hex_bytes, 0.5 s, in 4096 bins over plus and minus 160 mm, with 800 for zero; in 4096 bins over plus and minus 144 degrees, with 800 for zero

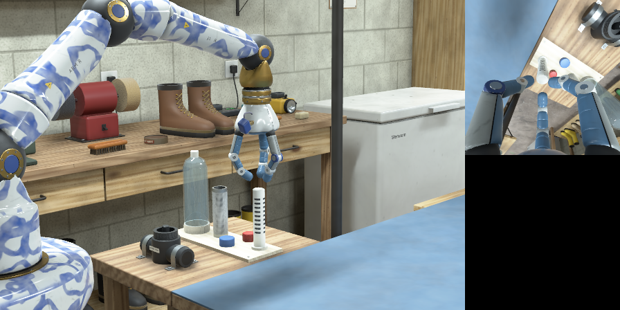R 46 346 1531, 0 100 -1, -67 1 74, 26, tips 0 -24 145, 17 10 144, -17 10 144. Base. Camera 515, 0 19 98, 100 2 0

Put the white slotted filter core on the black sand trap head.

7FB812849800800800BAA800800800800800800800800800800800800
